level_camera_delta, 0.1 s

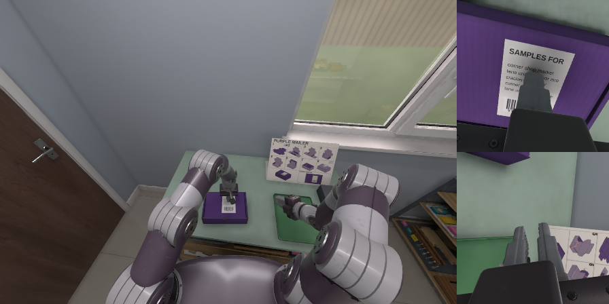R 250 698 388, -38 62 69, -17 -78 60, 15. L 1 793 449, 0 100 1, 100 0 2, 0. Base. Camera 892, 0 69 73, 100 0 0

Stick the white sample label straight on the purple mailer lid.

R500500500 L500508487499500500500 B500500500
